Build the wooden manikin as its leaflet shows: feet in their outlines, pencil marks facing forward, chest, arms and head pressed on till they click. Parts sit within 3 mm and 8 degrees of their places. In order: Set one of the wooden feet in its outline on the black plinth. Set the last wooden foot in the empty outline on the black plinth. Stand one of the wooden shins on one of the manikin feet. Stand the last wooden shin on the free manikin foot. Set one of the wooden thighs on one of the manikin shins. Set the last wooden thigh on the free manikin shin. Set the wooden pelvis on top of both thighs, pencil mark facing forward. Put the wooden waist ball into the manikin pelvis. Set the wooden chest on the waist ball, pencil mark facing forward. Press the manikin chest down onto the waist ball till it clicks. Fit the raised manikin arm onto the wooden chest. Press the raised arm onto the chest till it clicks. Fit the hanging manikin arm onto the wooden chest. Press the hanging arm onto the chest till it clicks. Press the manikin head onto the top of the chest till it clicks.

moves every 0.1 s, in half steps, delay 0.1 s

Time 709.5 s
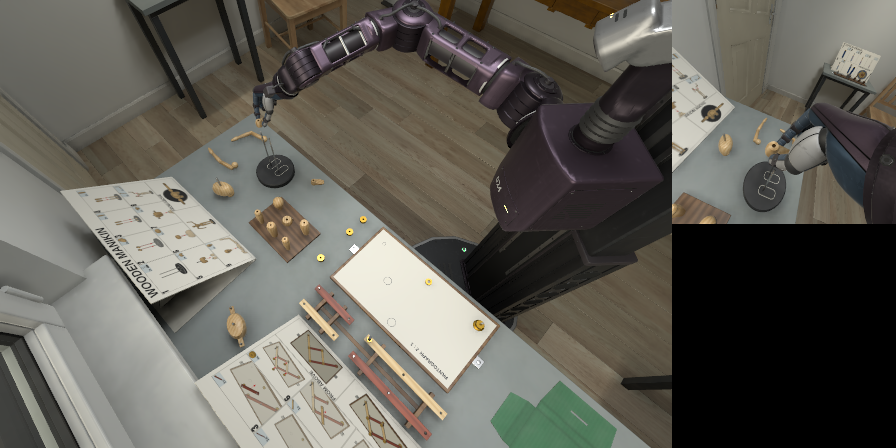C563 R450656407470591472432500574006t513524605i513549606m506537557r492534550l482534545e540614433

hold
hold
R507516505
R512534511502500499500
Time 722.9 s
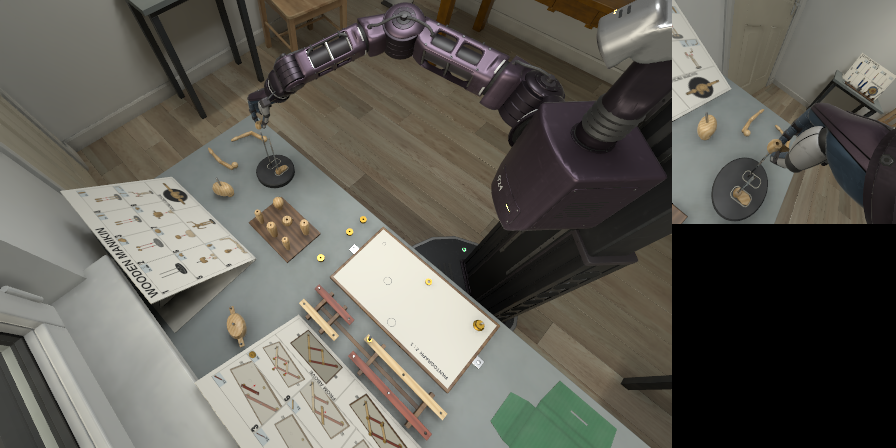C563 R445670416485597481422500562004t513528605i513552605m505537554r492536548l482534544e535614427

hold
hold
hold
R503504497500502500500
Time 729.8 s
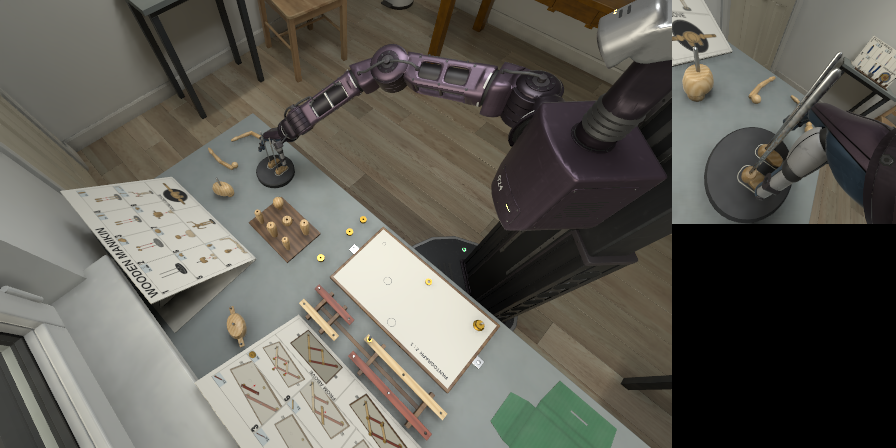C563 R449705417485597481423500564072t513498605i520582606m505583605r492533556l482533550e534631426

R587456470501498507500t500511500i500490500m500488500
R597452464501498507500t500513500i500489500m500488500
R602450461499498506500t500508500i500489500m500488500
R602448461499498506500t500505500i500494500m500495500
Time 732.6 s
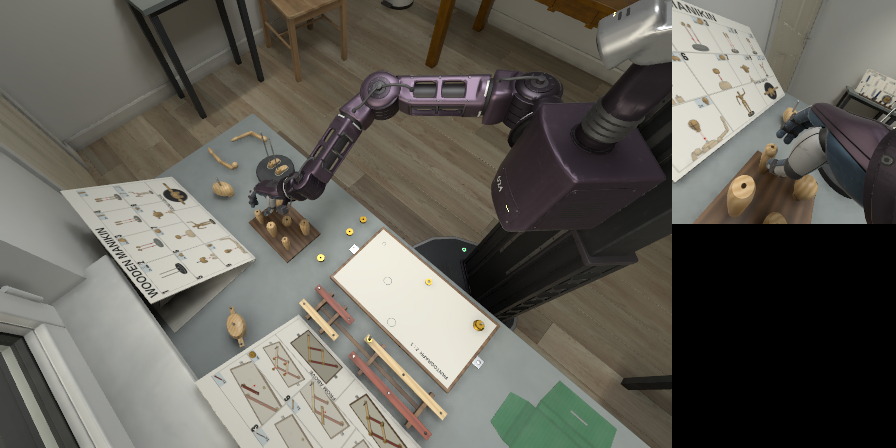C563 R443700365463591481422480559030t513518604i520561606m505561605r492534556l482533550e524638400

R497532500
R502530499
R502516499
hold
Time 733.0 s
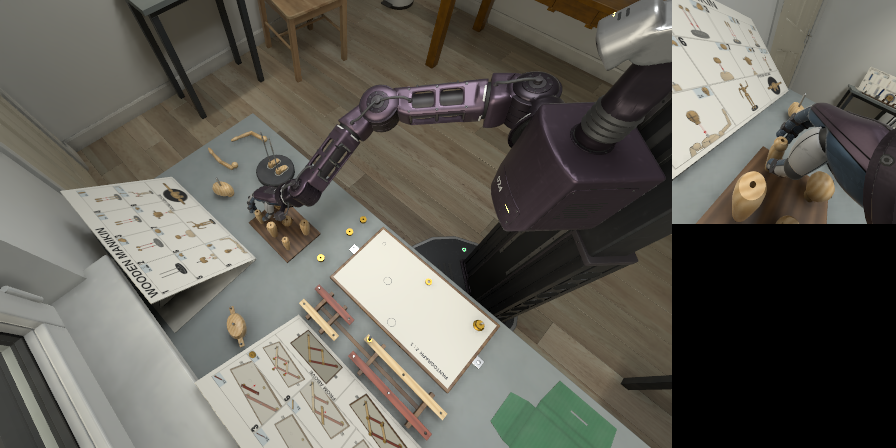C563 R442706365463591481422480559030t513518604i520561606m505561605r492534556l482533550e525642398

hold
Rt500505500i500494500m500495500
hold
Ri500494500m500495500
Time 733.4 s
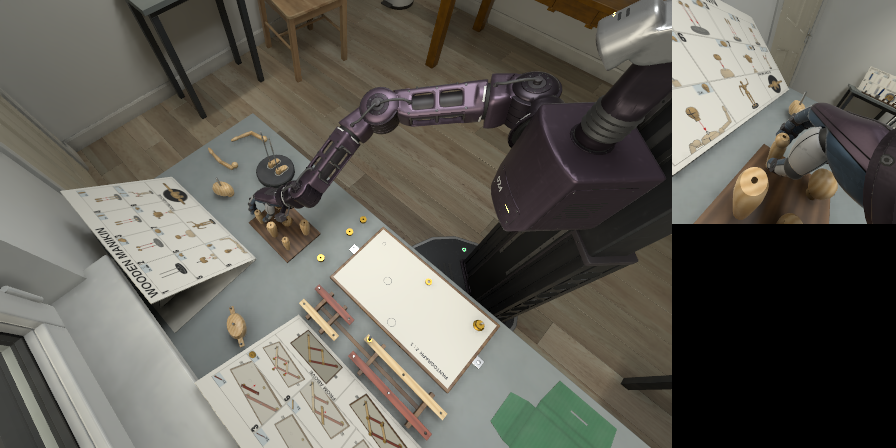C563 R442707365463591481422480559023t513521604i520557606m505558605r492534556l482533550e525643398

Rt500504500i500494500m500495500
Rt500504500i500494500m501495500
Ri500494500m501495500
Rt500499500i500499499m500494500
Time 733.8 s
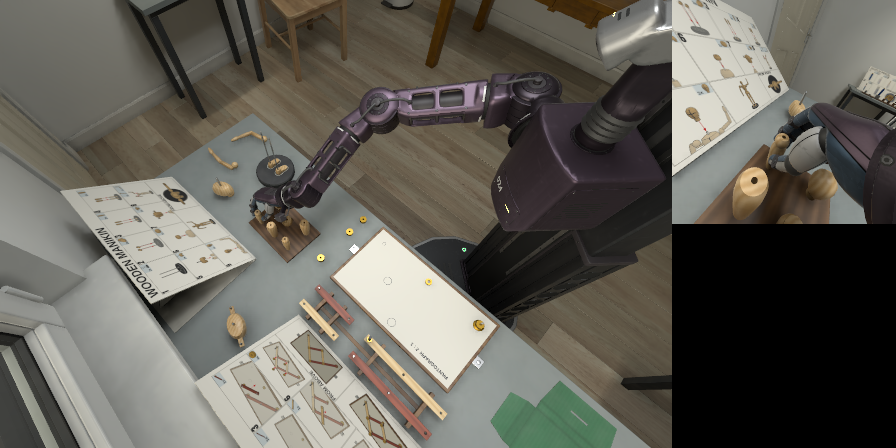C563 R442707365462591481422480559015t513524605i520552606m505552606r492534556l482533550e525643398

Rm500494500
Rt500503499i499496499m500499499
Rt501510498i499493499m500499499r500500498l500500499
Rl500500498
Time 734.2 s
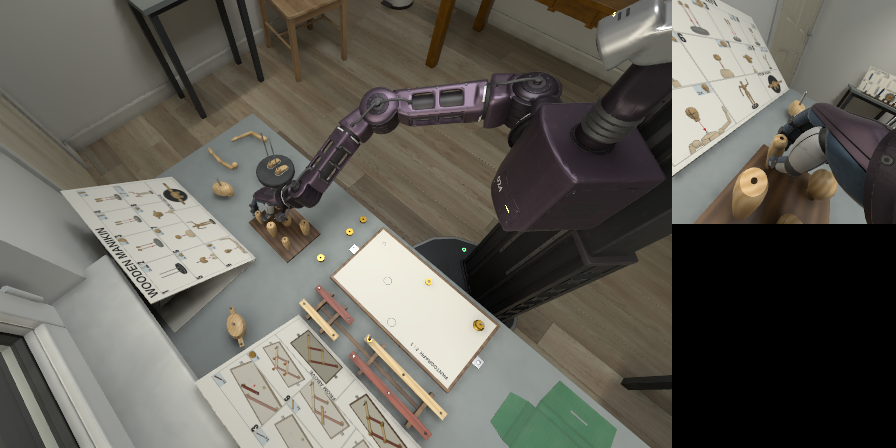C563 R442707365462591481422480559014t513523605i520551606m506549605r492534556l482533550e525643398

Rm500499499r500500497
Rt501507498l500500498
Rr500500498l500500498
Rr500500498
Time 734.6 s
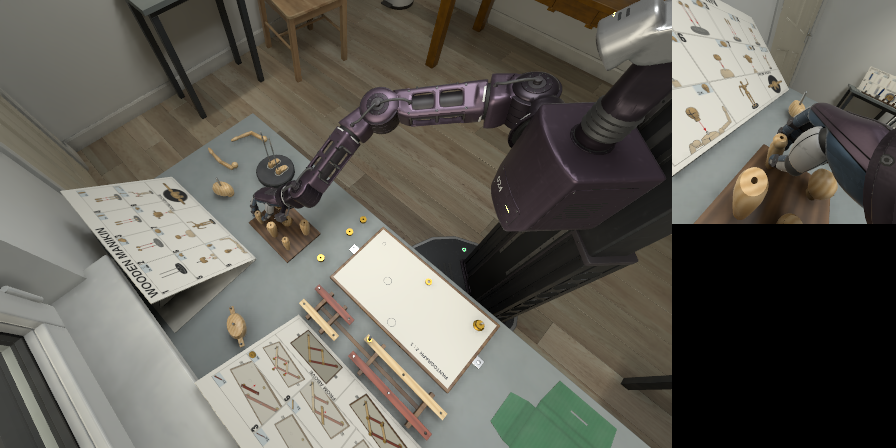C563 R442707365463591481422480559013t512524605i520551606m506549605r492534553l482533547e525643398

hold
R502488499r500501498l500501499
R502470499e498476507
R502448506e498460520
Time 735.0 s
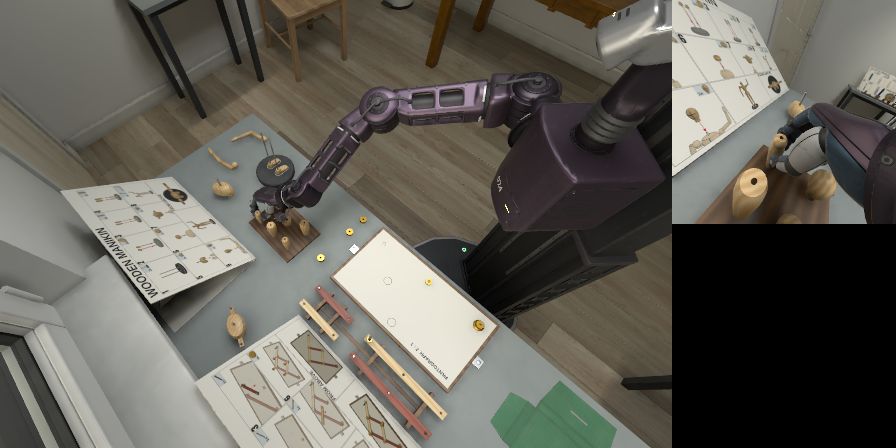C563 R442705365463591481422480559013t512524604i520550606m506549605r492535550l482534546e525641398

R506432521501504502500e499452534
R509420536500506500500e506446552
R513414551500508500500e511440561
R515412563500510500500
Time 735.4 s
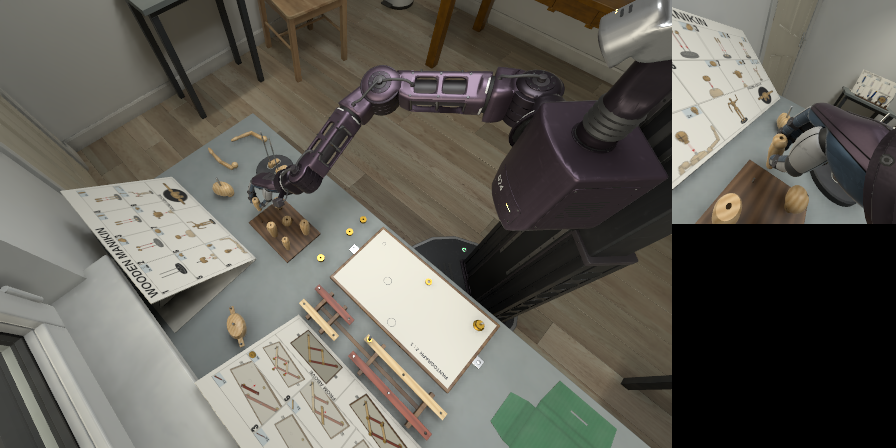C563 R443690372461590482424480562013t512524604i520550606m506549605r492535550l482534545e525630407

R518418570500512500500
R518424579500510500500
R520432584502510499500
R521436586502510499500e534460560
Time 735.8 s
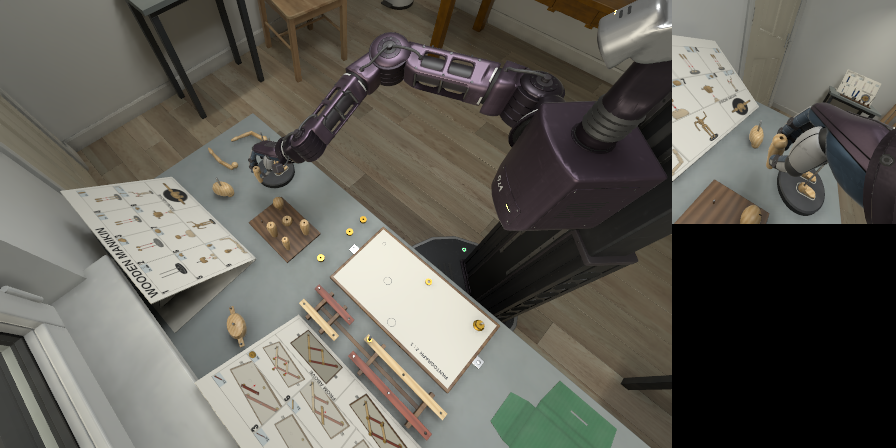C563 R446677385460590484428480566013t512524604i520550606m506549605r492535550l482534545e529623417

R520442579500510500500e537462555
R516446567500508500500
R513452557500508500500
R509454546500506500500
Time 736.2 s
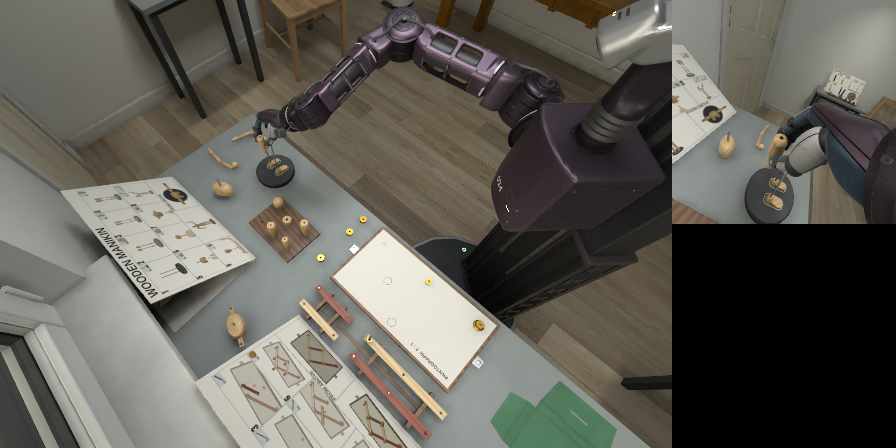C563 R450665401459590487433480571013t512524604i520550606m506549605r492535550l482534545e537615430

R512460540500506500500t502507499i499493498m500500501
R510472531
R506498521502504499500
R503512510t502506499i499495498m499498499
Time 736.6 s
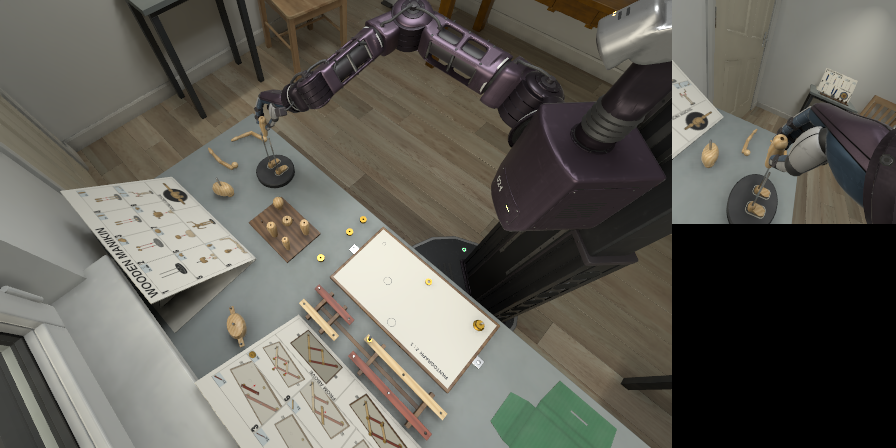C563 R451660408459590488435480573013t512524605i521550606m506550606r492535550l482534545e540614433

R503512503
hold
Rm500500499r500500501
hold
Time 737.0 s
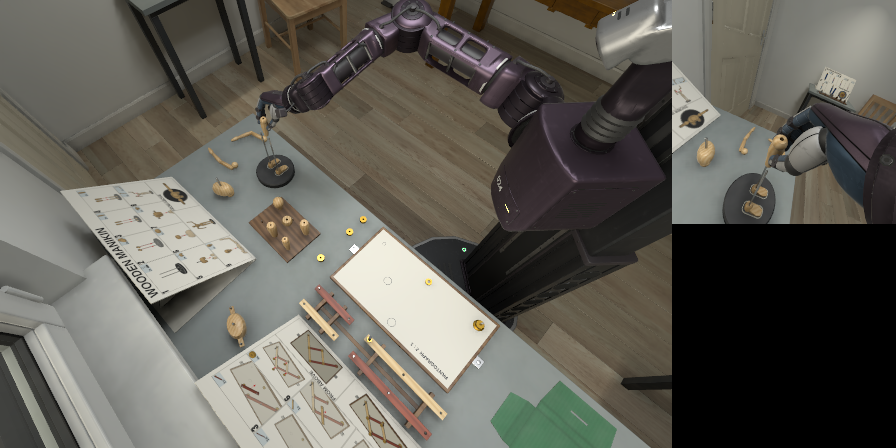C563 R451662409459591489435480574013t512523605i521550606m505549605r492535550l482534545e540614434

hold
R502500499495500497500
R500504500491500492500
R501504502490500490500
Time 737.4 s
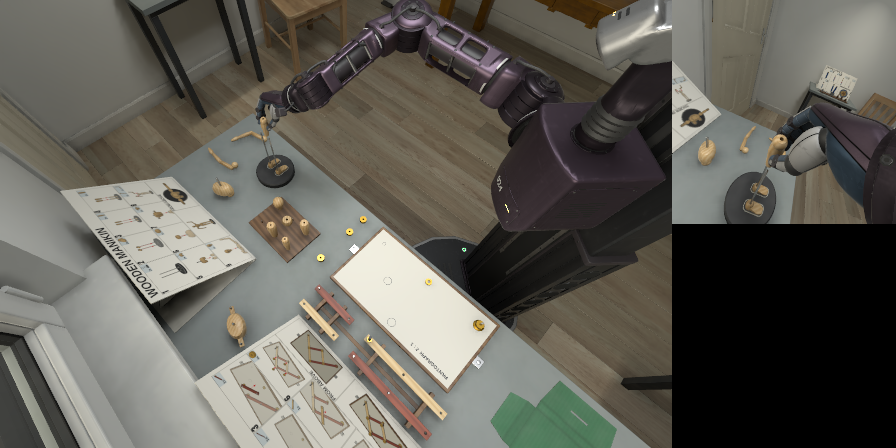C563 R451662409461591487435482574013t512523605i521550606m505549604r492535551l482534545e540615434

R503506500490500490500
R503504500
R502506499497500497500
R502506496
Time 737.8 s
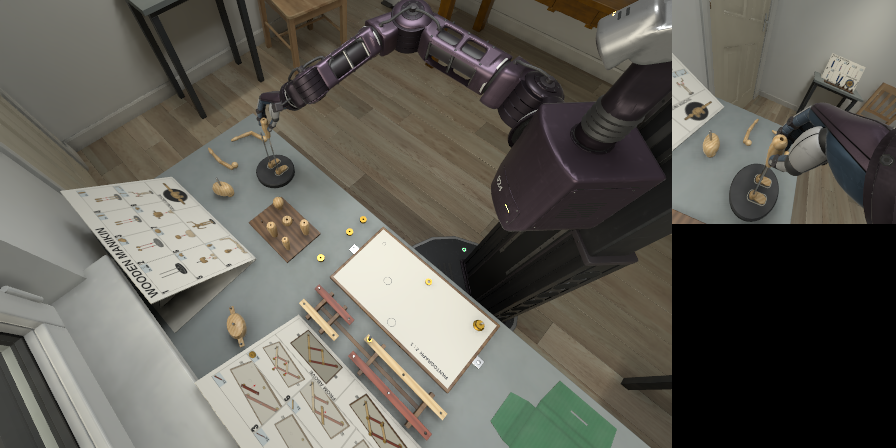C563 R451663409466592482435490575013t512524605i521550606m505549604r492535551l482534545e540615434

R502508496
R503508497
R502506499
R502504499
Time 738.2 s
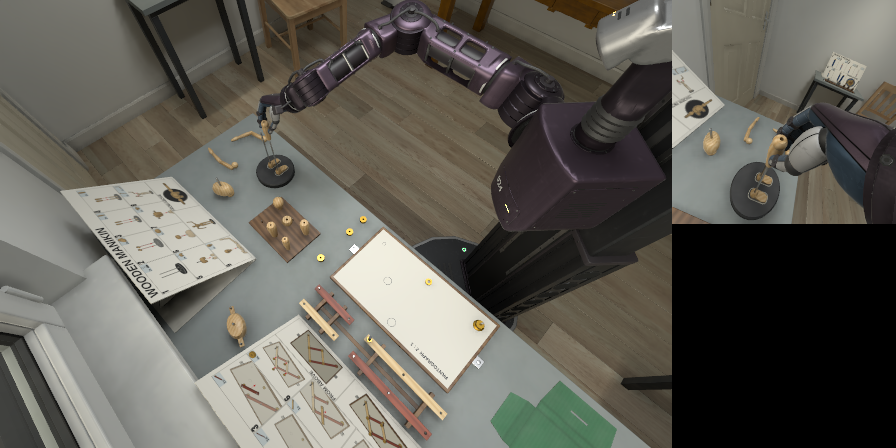C563 R451665409466592482434491575013t512524605i521550606m505549604r492535551l482534545e540616433

hold
hold
hold
R502516499e500502500
R502536499e495512497
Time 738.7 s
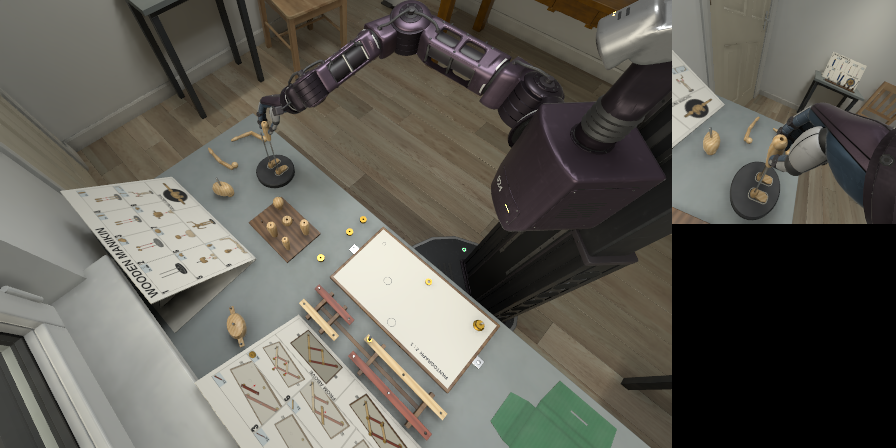C563 R451667409466592482434490575013t512524605i521550606m505549604r492535551l482534545e540616433

R502556499e495522497
R504566499498500501500e496528498
R504570499
R503572497
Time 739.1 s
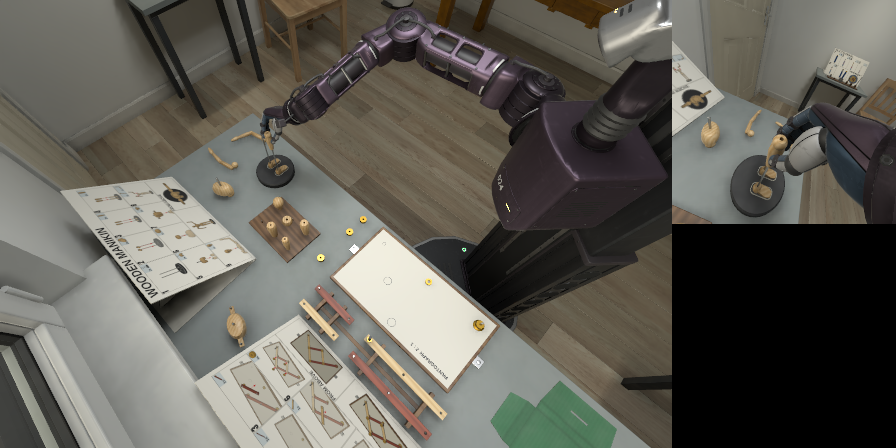C563 R451679409466592481434491575013t512524605i521550606m505549604r492535551l482534545e538621432

R502572499
R502570499
R503564497
R503554497
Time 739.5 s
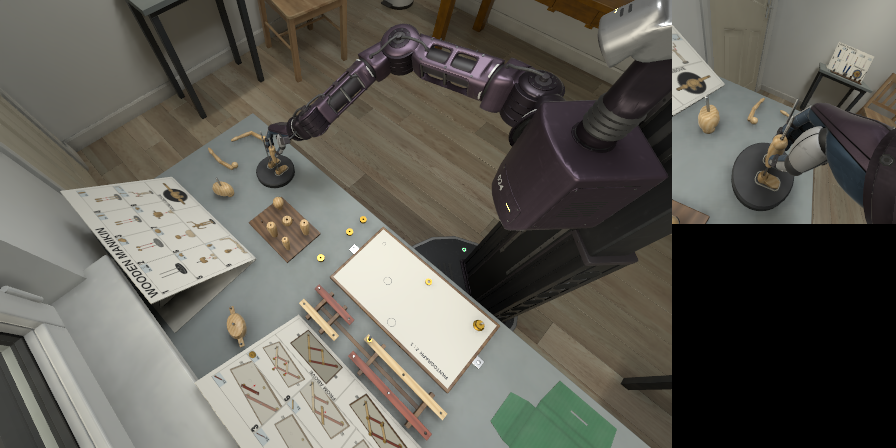C563 R451692409466592481434491575013t512524605i521550606m505549604r492535551l482534545e537627431

R502540499498500501500
R502530499
R502516499e495506494
hold
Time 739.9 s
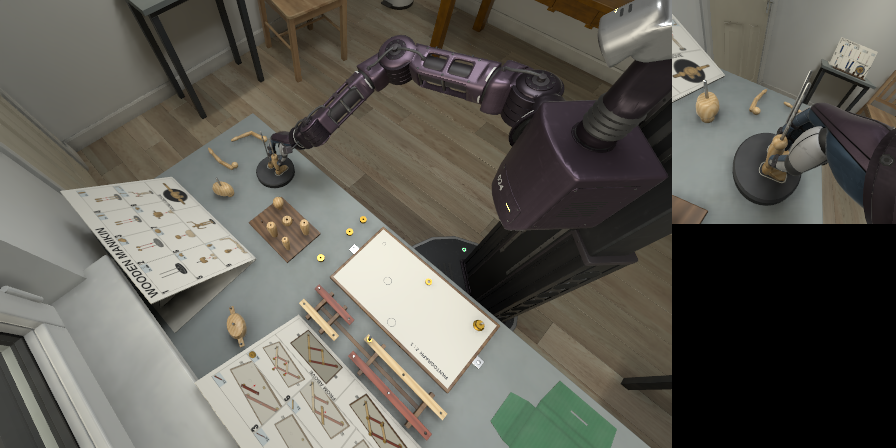C563 R451700409465592480434491575013t512524605i521550606m505549604r492535551l482534545e537633429

hold
hold
Rt502505499i499496499m500499500
Rt501502500i500499500
Rt500499500i500501500m500501500
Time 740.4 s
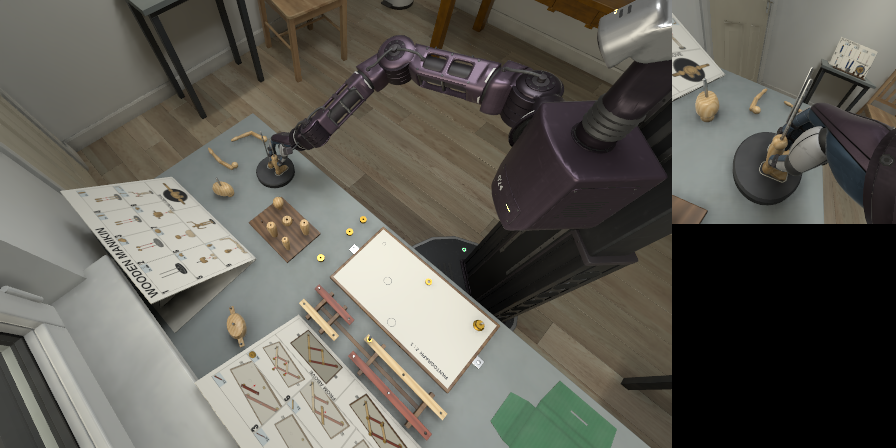C563 R451700409465592481434491575013t512524605i521550606m505549604r492535551l482534545e536633429

Rt500497500i500503500m500504500
Rt500497500
Ri500502500
Rt500501499i499503499m500502500r500500502l500500501
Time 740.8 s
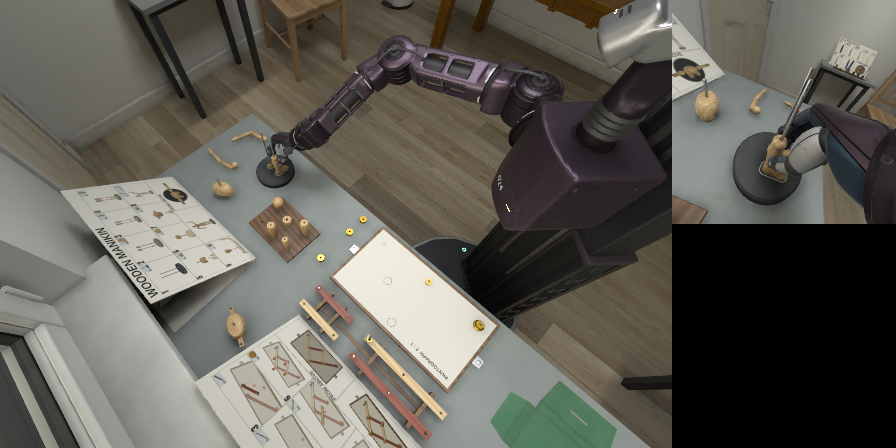C563 R451700409465592481434491575019t512521605i521553606m505552605r492535551l482534545e536633429

Rt500502499m500502500r500499503
Rt500502500l500500501
Rt500502500m500501501r500499502l500500501
R504494499t500501500r500500502l500500501
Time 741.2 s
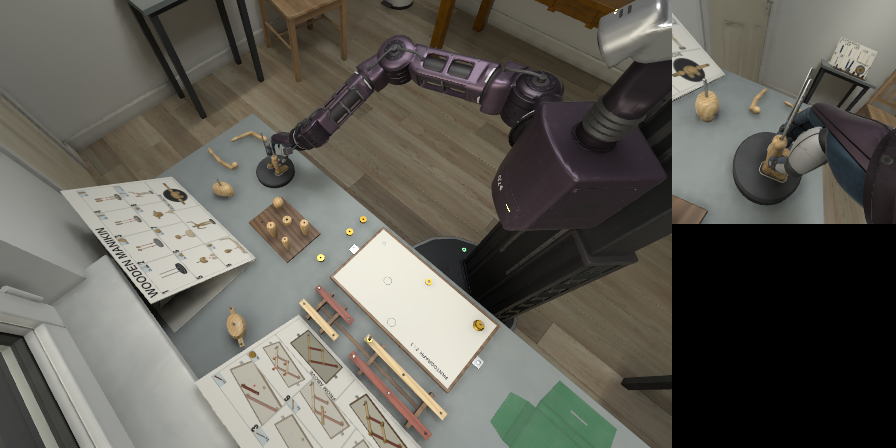C563 R451700409465592481434491575020t513522604i520556605m505554605r492534554l482534547e536633429

R510480502i500499500l500499503
R520464502500498500500
R536462484501492502500l501499502
R554470459501486502500
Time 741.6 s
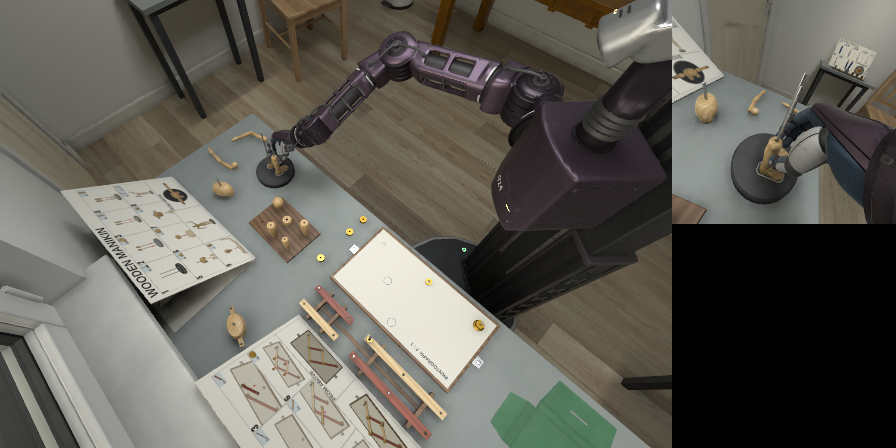C563 R453697410465592481434491575019t513523604i520555605m505555606r492534555l482533549e538631431

R568484434501478502500
R572494418501472502500e515490519
R575500415503470503500
R573502412503470503500
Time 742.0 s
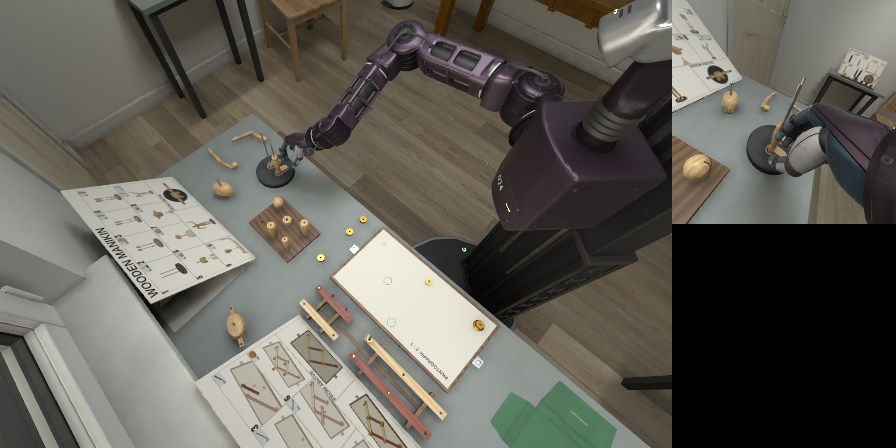C563 R467693397467591477424489564019t513523604i520555605m505555606r492534555l482533550e542628437

R561500407501470504500
R543500398501468504500e481508477
R518500392503466503500e467504460
R496500390503466503500e457502444
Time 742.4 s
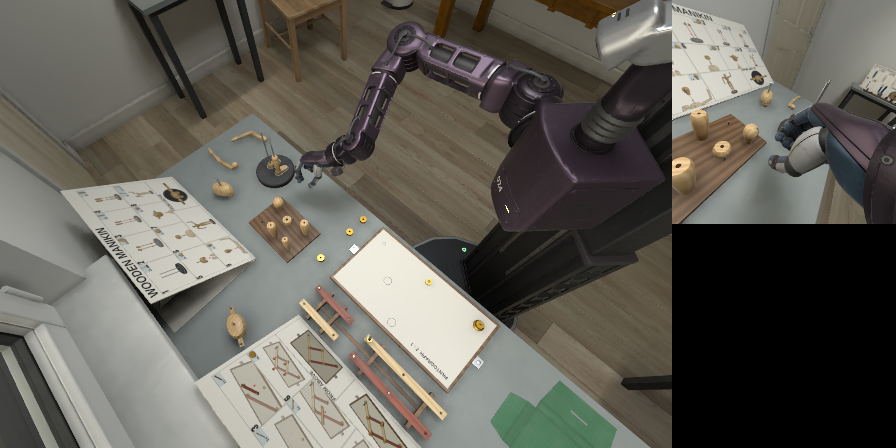C563 R477693381469591472414486549019t513523604i520555605m505555606r492534555l482533550e541630436

R474500392503468503500e456504440
R461498398501470504500e457500434
R454498403501472504500
R458500413501476504500
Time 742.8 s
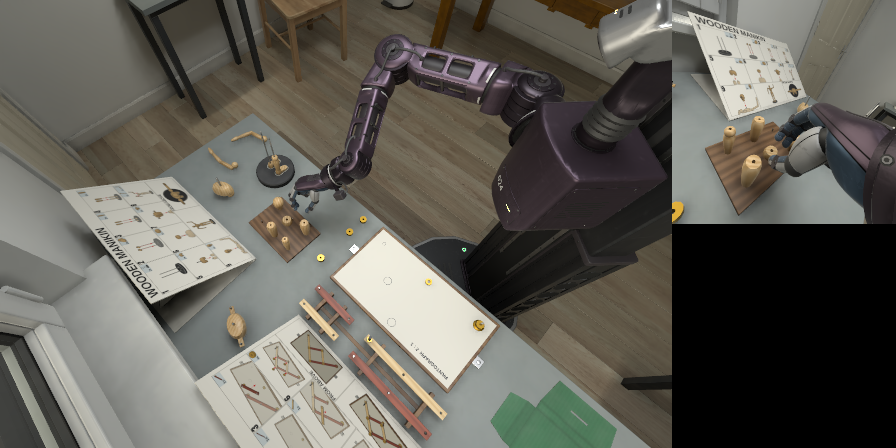C563 R473694360474591467406483528019t513523604i520555605m505555606r492534555l482533550e533630424

R471514439503480503500
R485526466501484502500
R494522487500490503500
hold
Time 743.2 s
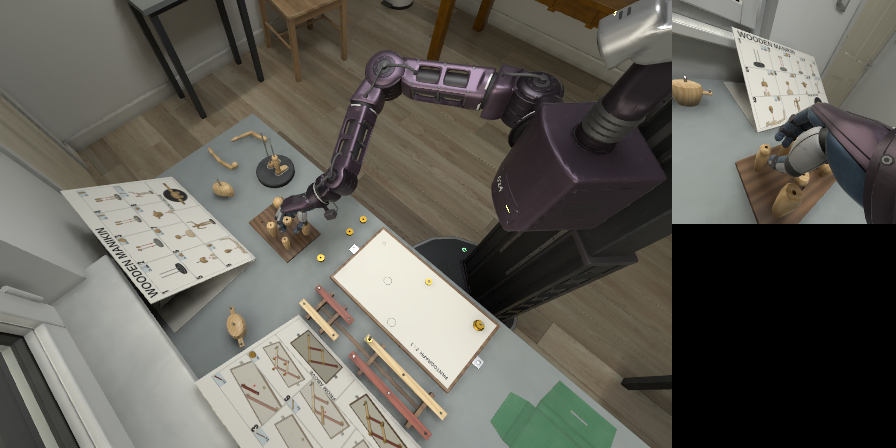C563 R466696347477591465403481514019t513523604i520555605m505555606r492534555l482533550e528632414

hold
hold
R491510489t500495500i500506500m500506500
R482522481
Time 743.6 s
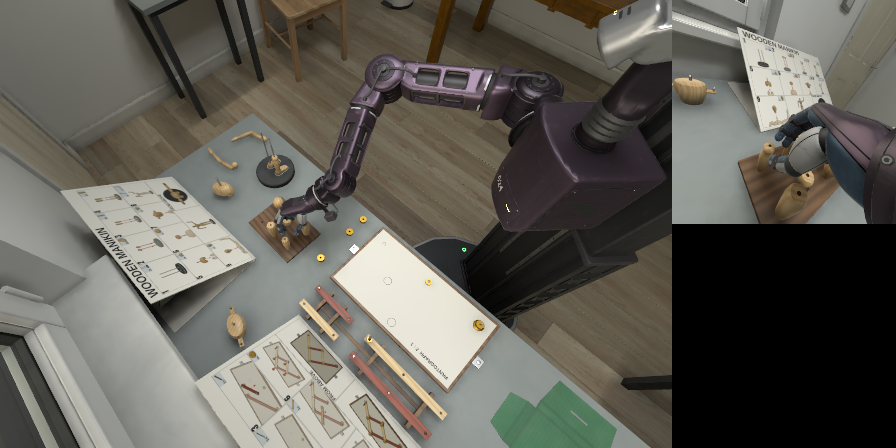C563 R466697347477590464403480512019t513523604i520555605m505555606r492534555l482533550e528634413

R482532481e491516466
R492534491500500500500e496518480
R500532497
R503530500
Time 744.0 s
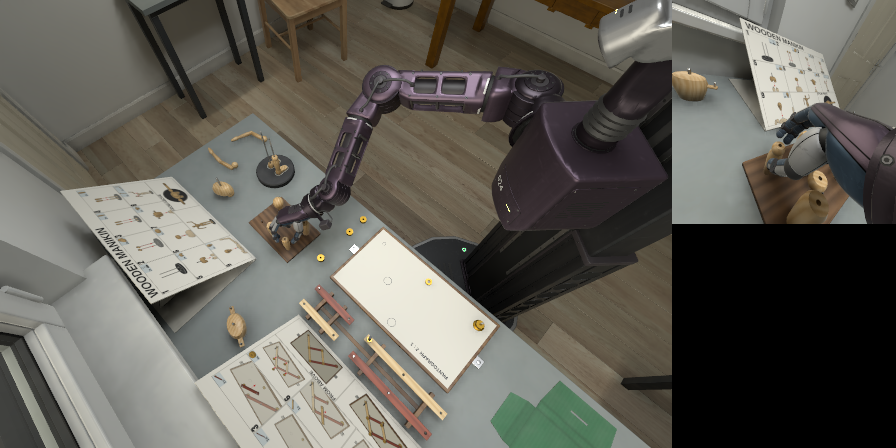C563 R463705344478591464403481512029t513518604i520561605m505561606r492534555l482533550e527638408

R502516499
hold
hold
R502500499
hold
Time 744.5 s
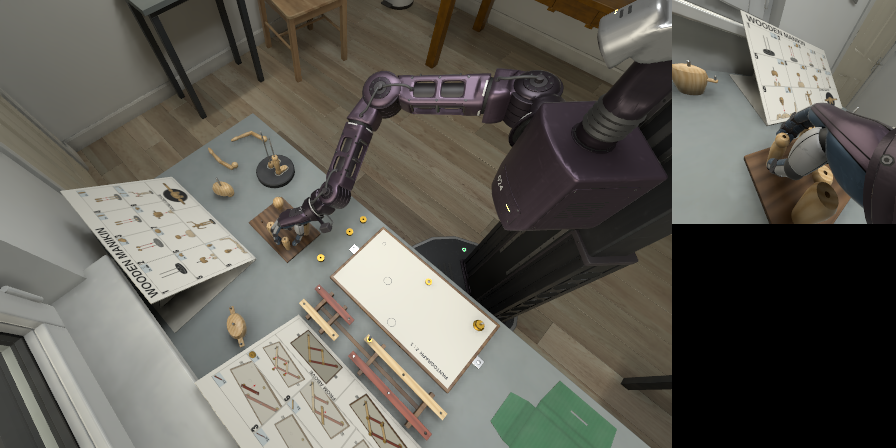C563 R463707344477591464403480512029t513518604i520561605m505561606r492534555l482533550e527640408

Rt500505500i500496500m500494500
hold
Rt500505500i500496500m500494499
Rt500504500i500496500m500494499
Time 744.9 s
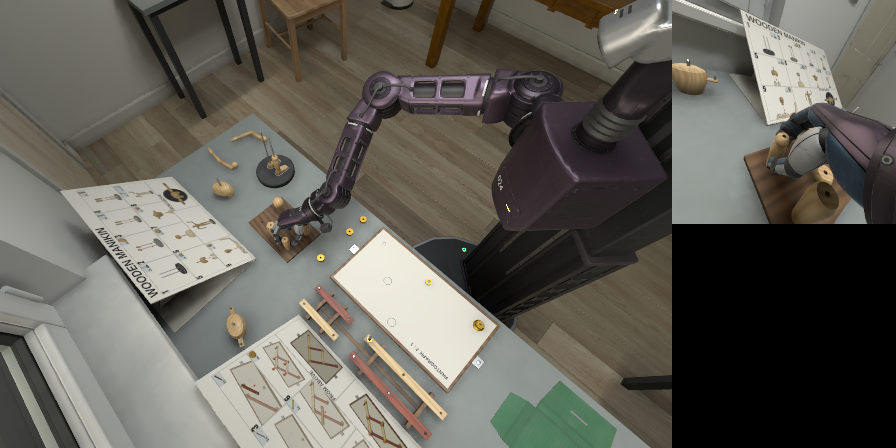C563 R463707344477591464403480512023t513522604i520558605m505556606r492534555l482533550e527640408

Rt500503500i500496500m500495500
Rt500503500i500496500m500496500
Rt500499500i500495500m500501500
Rt500501500i500499500m500499500
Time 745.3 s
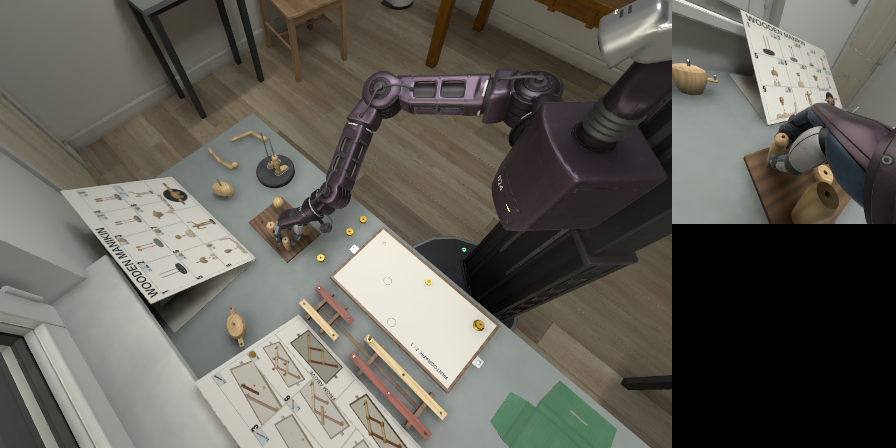C563 R463707344477590464403480512016t513524605i520554605m505552606r492534555l482533550e527640408

Rt500506499i499499500m500497499r500500499
Rr500500498l500500498
Rt500507498i499498499
Rt500505499i500497499m500496499r500500497l500500498
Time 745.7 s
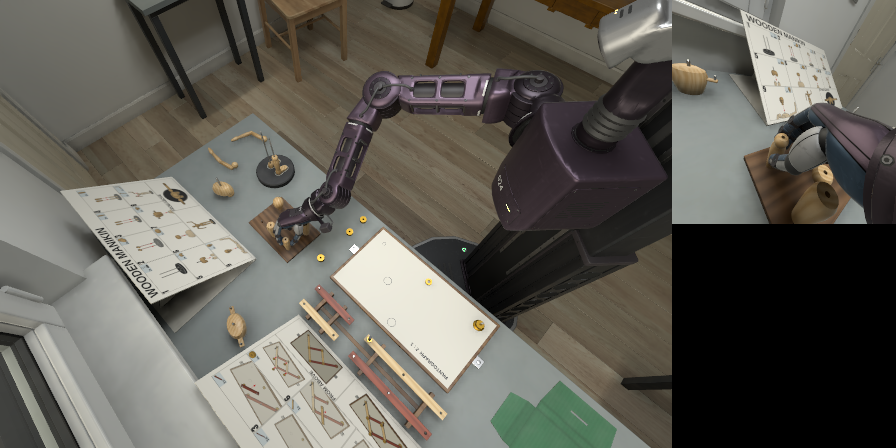C563 R463707344477591464403480512015t513525605i520553606m505551606r492534555l482533549e527640408

Rl500500498
Rm500497499
hold
R502496499
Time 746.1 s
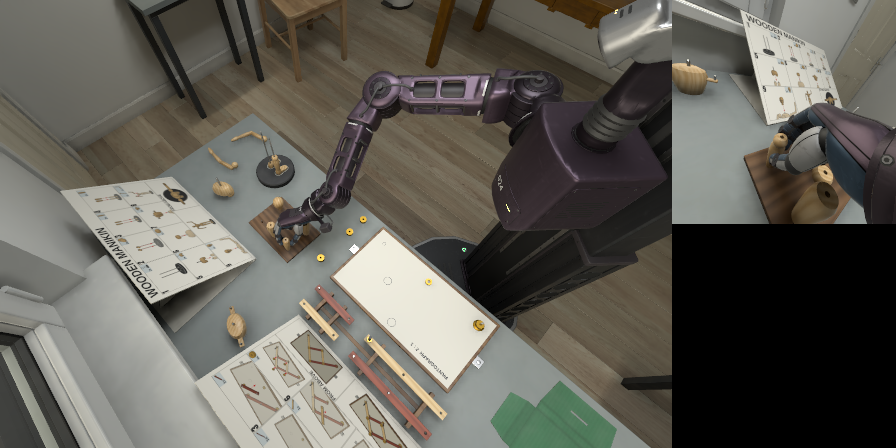C563 R463707344477591464403480512013t513525605i520553605m505550605r492534552l482533547e527640408

R502478499
R500458503
R495438522
R490428544e507438541
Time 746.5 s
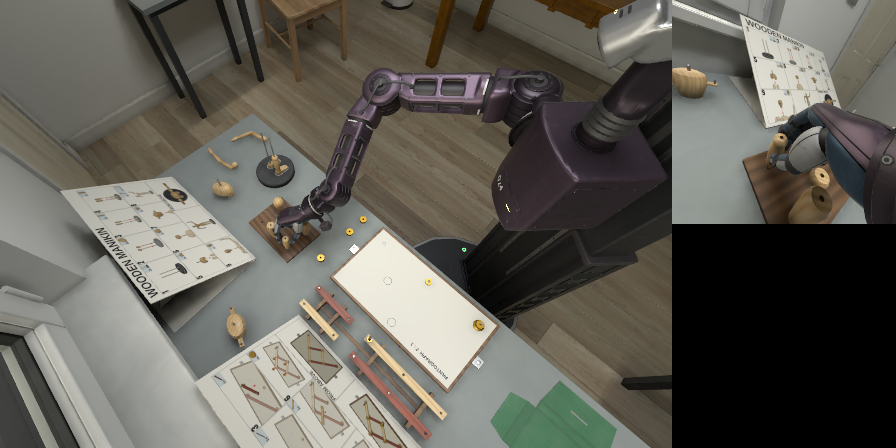C563 R463702345477590464403480512013t513525605i520553605m505550605r492534552l482533546e527636410

R483422565500502500500
R482422576502504499500t501506498r499501499l500501499
R480426586502506499500
R478434593500508500500
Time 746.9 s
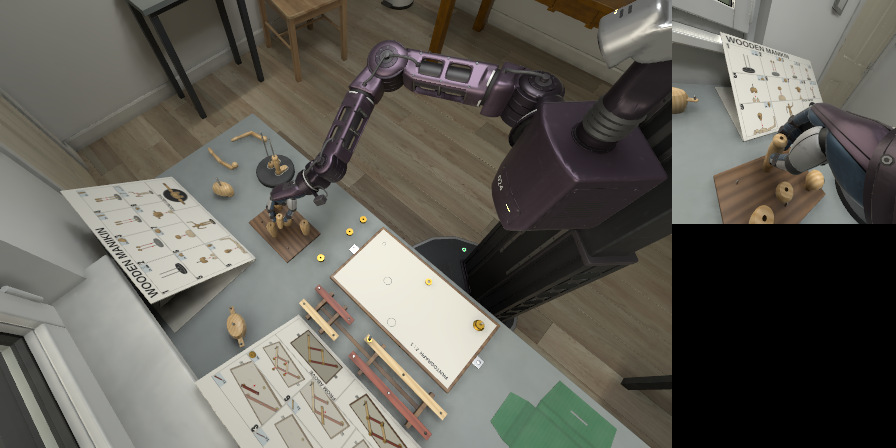C563 R459687358477591465403481514012t513526604i520553605m505550605r492534551l482534546e531623421

R474442598500510500500i499497499e529454546
R476448600500512500500t500505499e529454538
R474452601502514499500r500500499
R474456601502516499500
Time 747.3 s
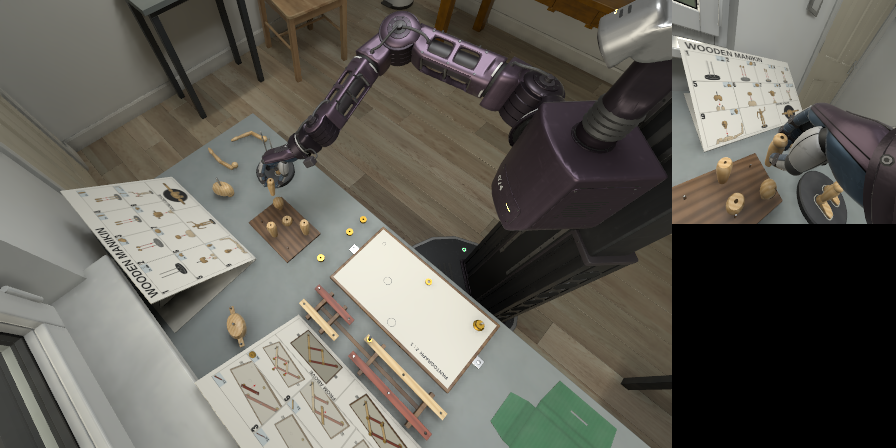C563 R455677375475591466404481520012t513526604i520553605m505550605r491535551l482534546e535617427

R476458597500514500500e525488531
R478458590500510500500t501506498e525498531
R482460579500508500500e521504526
R483462568503506500500e515494516
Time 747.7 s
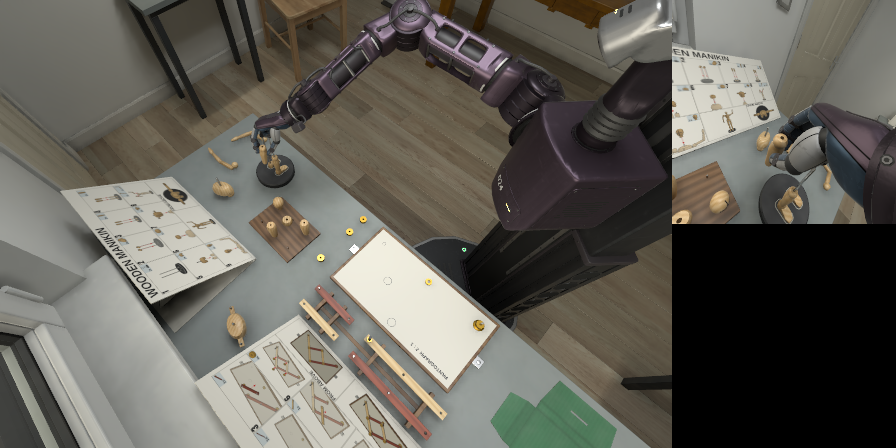C563 R450669395472591468406481528012t513526604i520553605m505550605r491535550l482534545e540613433

R487464560
R487466554501504502500
R489468550
R490474544
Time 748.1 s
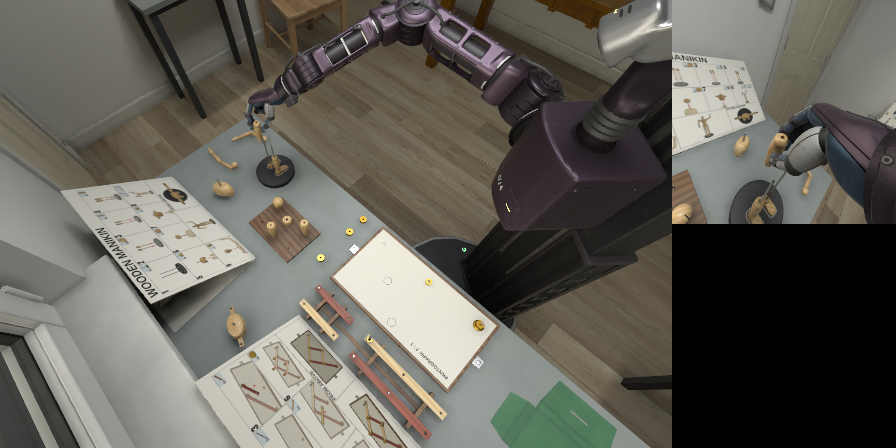C563 R446662408471591470407481531012t513526604i520553605m505550605r491535550l482534545e543612436

R492492532
R495512519
R499516508
hold
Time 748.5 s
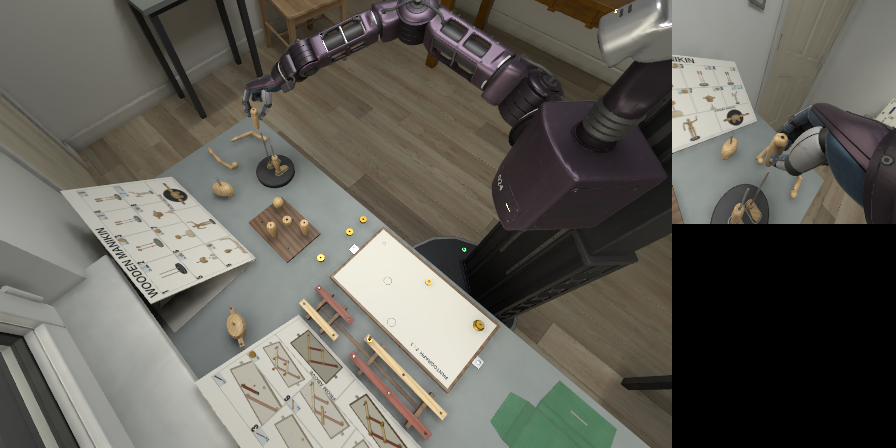C563 R444660415471591470407481532012t513526604i520553605m505550605r491535550l482534545e543612437

hold
hold
hold
R502498499
R502500499501500494500
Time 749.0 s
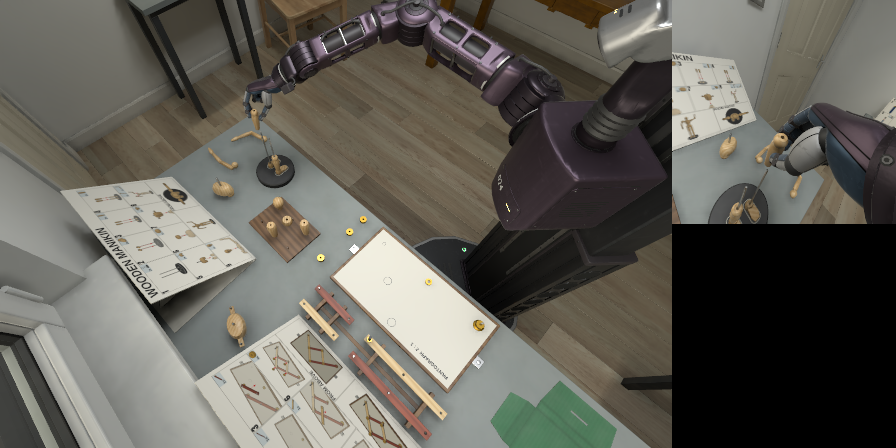C563 R444662416471591470407481532012t513526604i520553605m505550605r491535550l482534545e543613437

R503504500501500492500
R503504500502502490500t500505499i500496499
R503506500501502492500
R503506497501500494500
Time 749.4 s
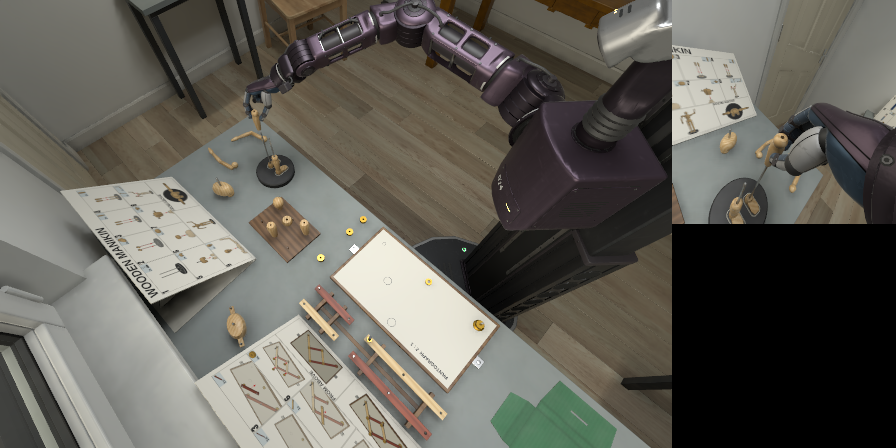C563 R445663416476592471407485532012t513526604i520553605m505550605r491535550l482534545e542613436

R504508499500500497500
R503506497
R503508497
R502508499
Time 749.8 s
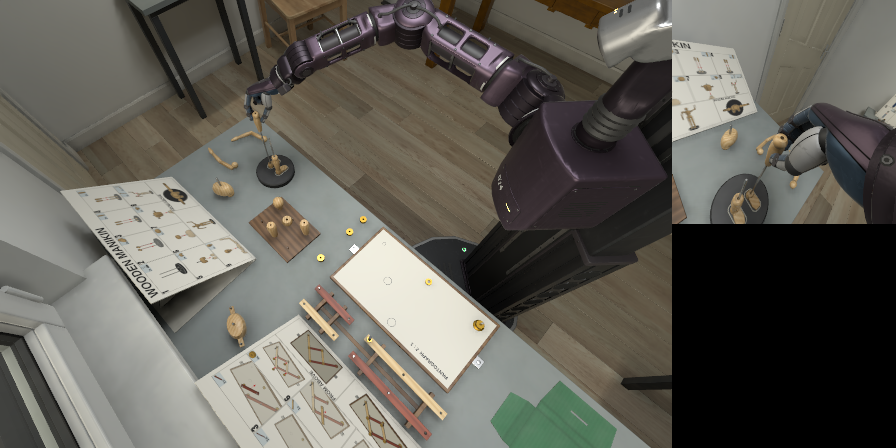C563 R445664416477593471406487533012t512526604i520553605m505550605r491535550l482534545e542613435

R502508499
hold
hold
hold
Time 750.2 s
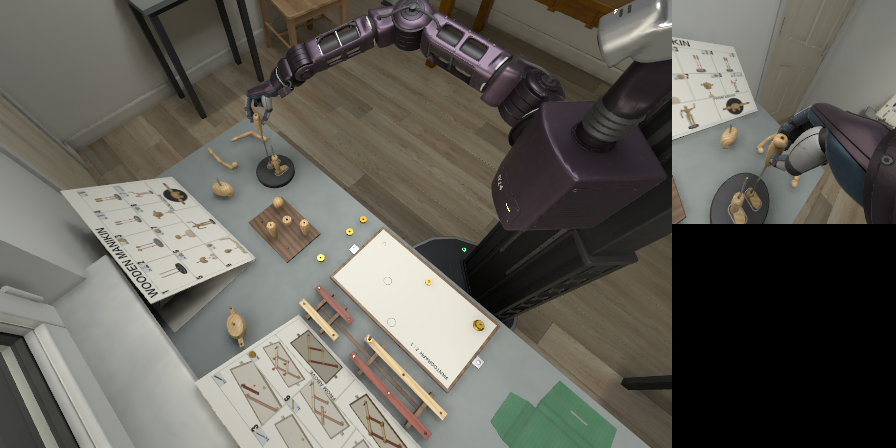C563 R445666416477593471406487533012t512526604i520553605m505550605r491535550l482534545e541614435

R503516497e499504498
R503536497e493510495
R502556499
R502564499
R503570497499500498500
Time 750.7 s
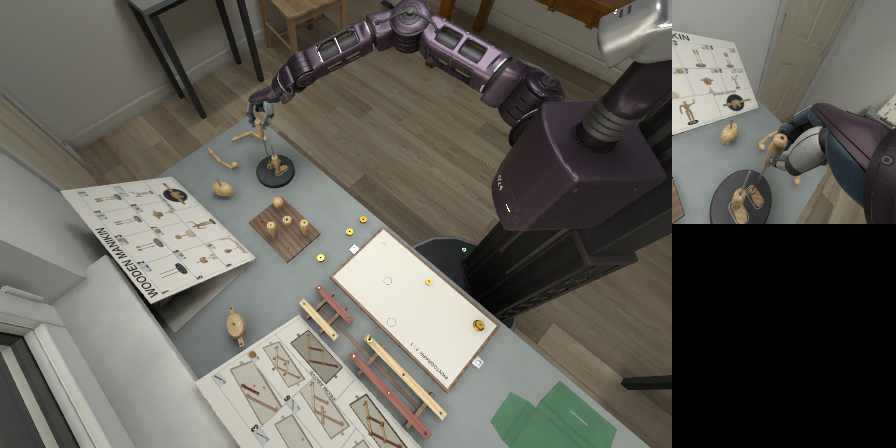C563 R445672416477593471406487533012t512526604i520553605m505550605r491535550l482534545e540616434

R503572497
R502572499
R502572499
R502564499500500500500
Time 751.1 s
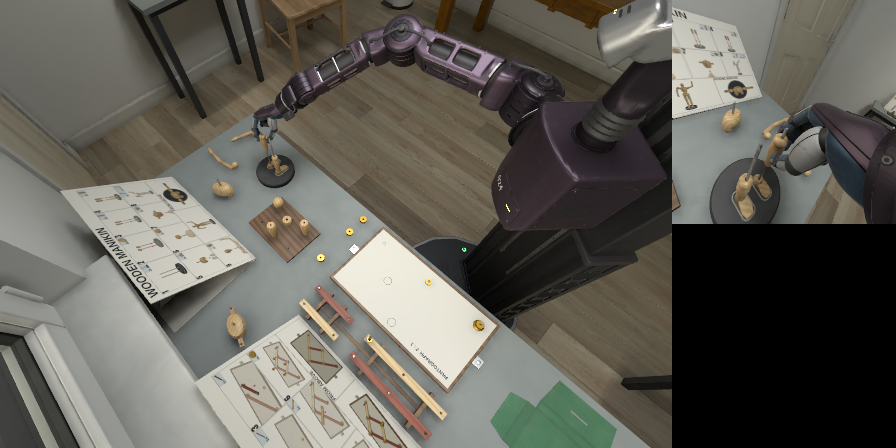C563 R445688416478593470406489533012t512526604i520553605m505550605r491535550l482534545e538626431

R503554497
R503540497
R503530497
R502516499
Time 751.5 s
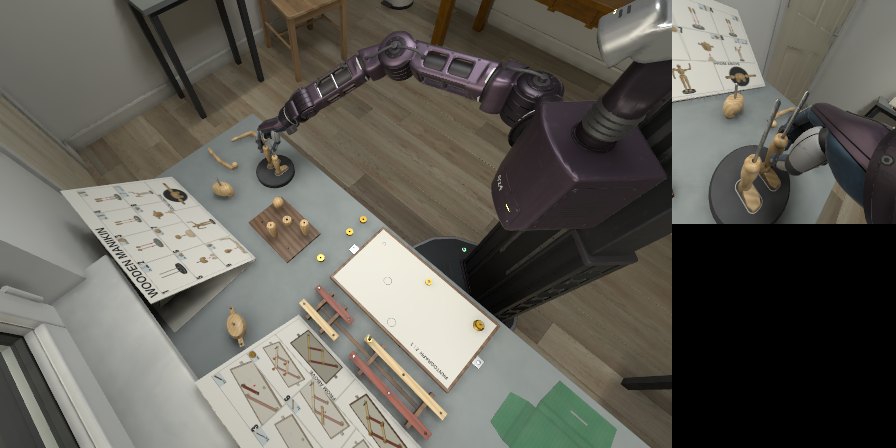C563 R445698416479593470406489532012t512526604i520553605m505550605r491535550l482534545e536631429

hold
hold
hold
Rt501503500i500498500m500499500
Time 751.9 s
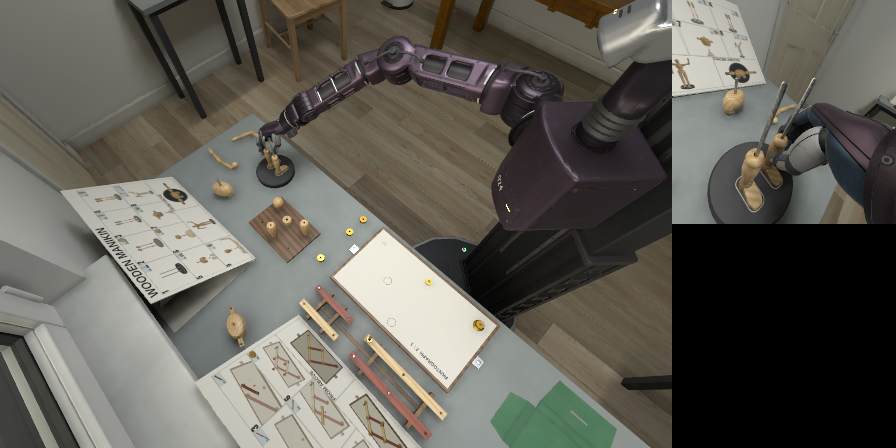C563 R445700416478593470406489533012t512526604i520553605m505550605r491535550l482534545e536633429

R503496497t500501500i500499500m500499500
Rt500498500i500502500m500502500
Rt500496500i500504500m500504500
Rt500489500i500511500m500514500r500500501l500500501
